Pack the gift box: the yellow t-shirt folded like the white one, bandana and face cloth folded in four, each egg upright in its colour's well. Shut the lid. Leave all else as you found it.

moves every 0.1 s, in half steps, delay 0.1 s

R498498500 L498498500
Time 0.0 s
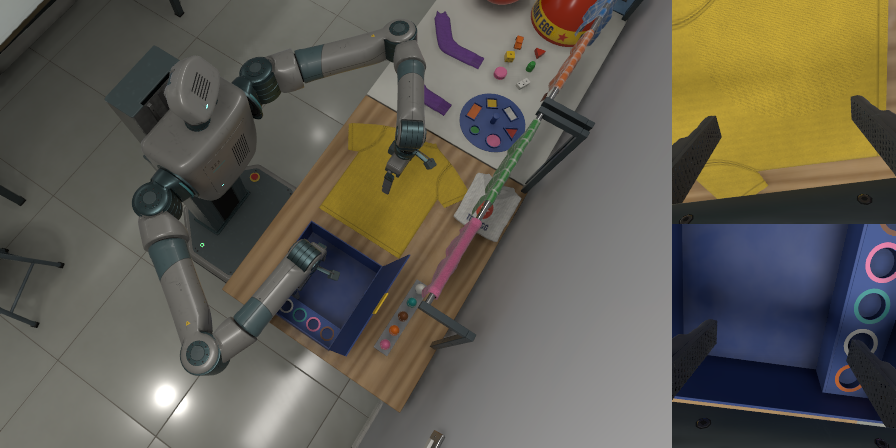C572 R486862319500600499445500416128e425803260 L554851401500600500445500416128e551795485

L508488511495500493500
L525472528486500480500
L540458544480500469500
L548450552477500463500
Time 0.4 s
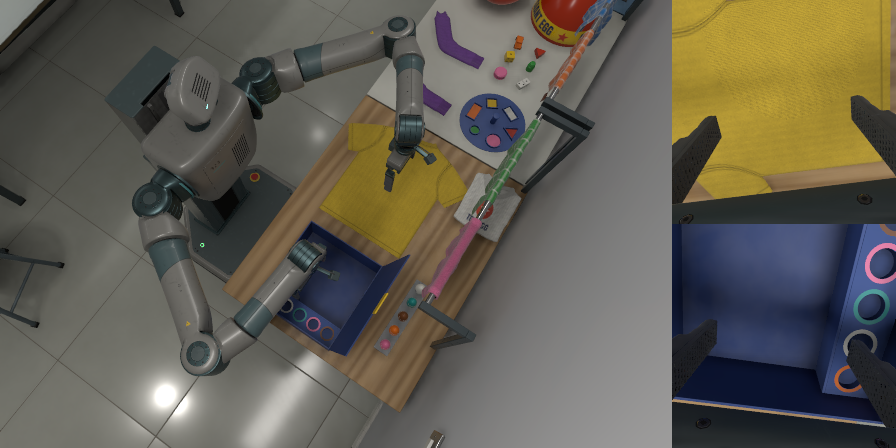C572 R486862319500600500445500416128e426803260 L557848403506600496445500416128e550795488

L550448554475500462500
L550448552475500462500
L550448552475500462500
L548446552477500461500
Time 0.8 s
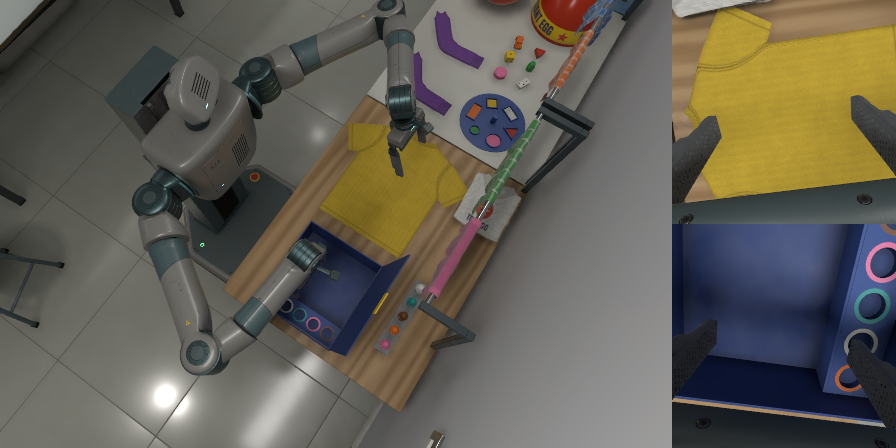C572 R486861319500600500445500416128e425803260 L566840412528594482445500416128e544795505

L548444552477500461500
L548444550477500463500
L538454540481500471500
L521472525
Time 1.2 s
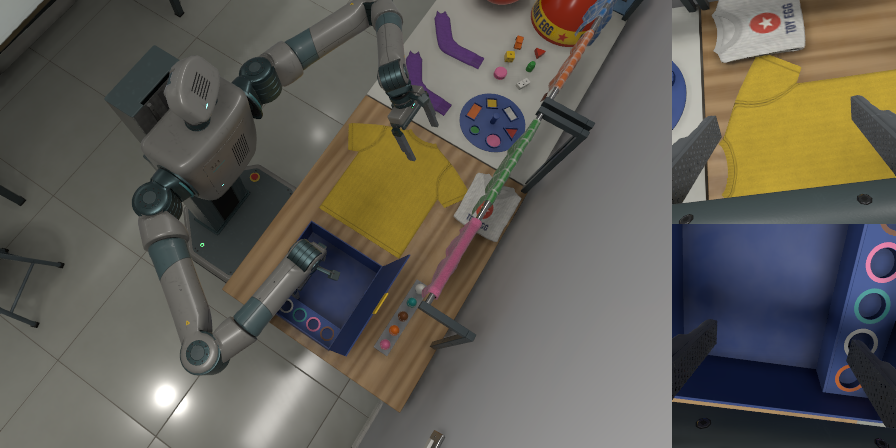C572 R486861319500600500445500416128e425803260 L575831421547582469445500416128e535799521

hold
hold
hold
hold
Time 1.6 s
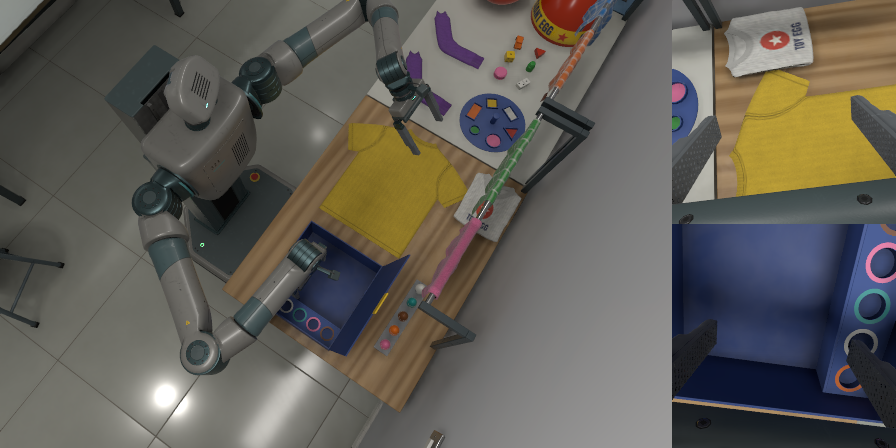C572 R486862319500600500445500416128e425803260 L577829423551579466445500416128e531800526

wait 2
L494496499
hold
L496496499500500498500
hold
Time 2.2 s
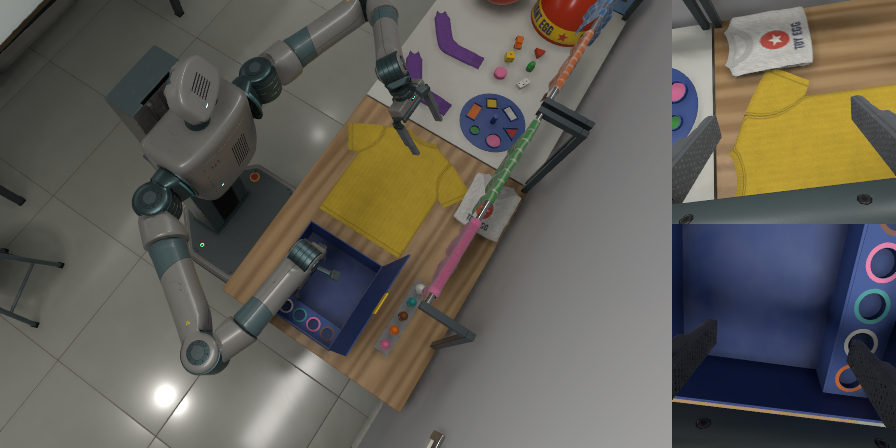C572 R486861319500600499445500416128e426803260 L576829423551579466445500416128e531800526

hold
hold
L496500499
Le500492500
R498500500e500498500 Le500488500
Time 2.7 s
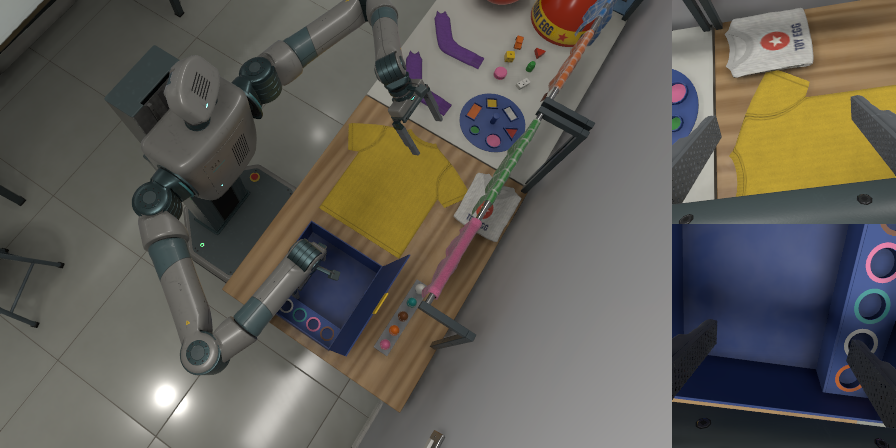C572 R486861319500600499445500416128e426803260 L576829423552579466445500416128e531800526

Re500496500 Le500482500
Re500494500 Le500482502
R496500499e500490498 Le498480502
Re500488498 Le499476504
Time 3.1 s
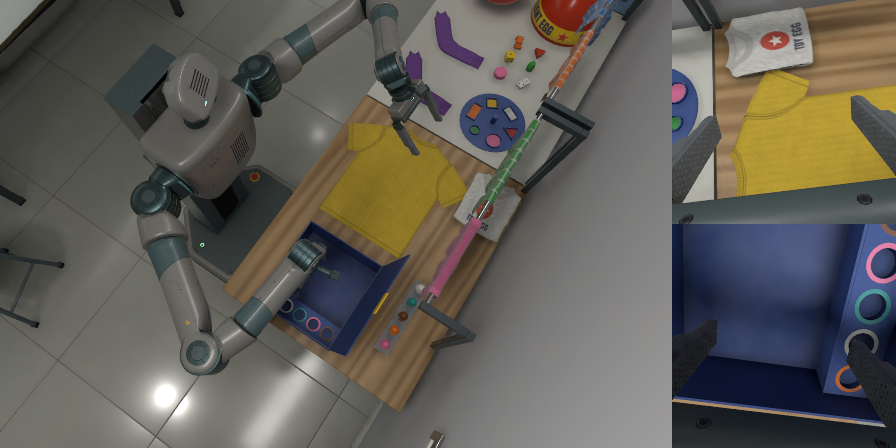C572 R486862319500600500445500416128e426802260 L576829423552579466445500416128e531798527

R496502499e500486498 Le498474502
Re500484500 Le499468504
Re500482500 Le498466502
Re500482500 L498500500e499464504
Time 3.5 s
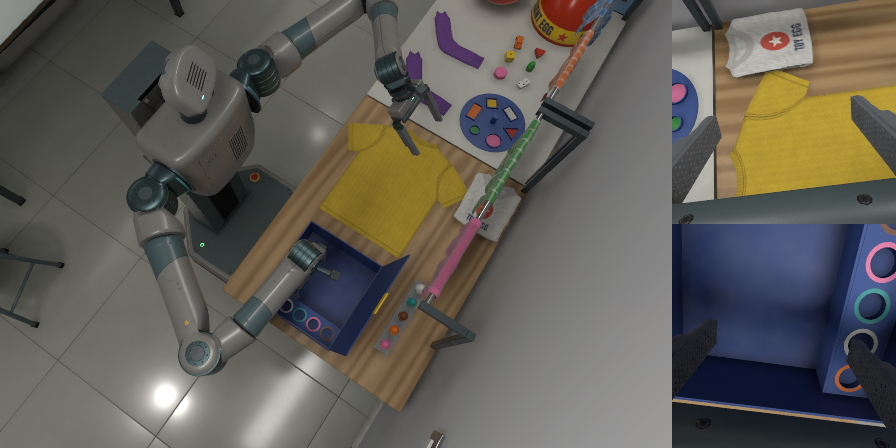C572 R486862319500600499445499416128e425799260 L576829423552579466445500416128e530793528

Re500480500 Le498462502
Re500482500 Le500464502
Re500482502 Le500466502
Re500480502 Le502462500
